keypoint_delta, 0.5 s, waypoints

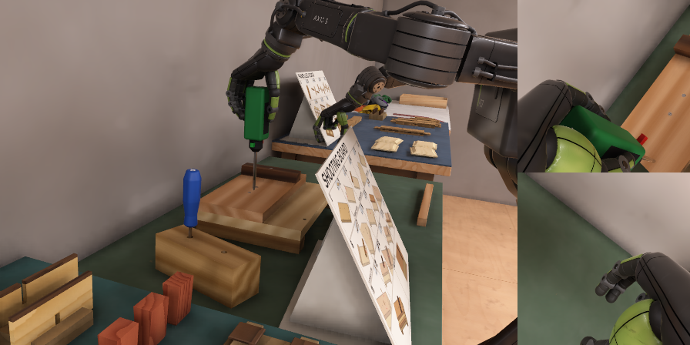R 244 267 1435, 0 100 1, -92 0 39, 47, tips 15 16 124, 24 77 125, 6 78 125, -10 40 67, -21 39 60. L 5 135 952, 3 100 -1, 73 -3 -68, 35, tips 28 -22 124, 19 -74 126, 3 -69 125, -12 -64 121, -28 -66 109. Base. Camera 408, 2 26 97, 100 -7 0

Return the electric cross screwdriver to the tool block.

R500500500504500498495500501t500499500i500500500m500500500l500500500 L469505356491500509514500491t498482496i500511498m500504499r500503500l500500500 B500500500
